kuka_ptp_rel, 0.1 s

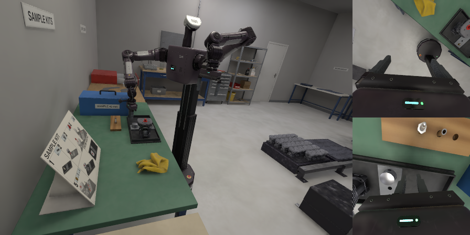R joints 81 35 -121 95 -55 -10 -16, 424 -172 74, 0 0 -100, -26 -97 0, 28. L joints 16 133 -11 123 -72 39 119, 333 420 445, 0 0 -100, 0 -100 0, 110. Torso joints 921. Base. Camera 1197 913 661, -72 -58 -38, -66 74 14

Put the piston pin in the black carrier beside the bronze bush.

R: PTP_REL {A1 1.18, A2 1.28, A3 -0.97, A4 -2.77, A5 0.61, A6 2.65, A7 -3.47}
L: PTP_REL {A1 0.01, A2 0.13, A3 0.12, A4 -0.09, A5 -0.09, A6 0.21, A7 -0.08}
SET_torso({t1 -1.3})
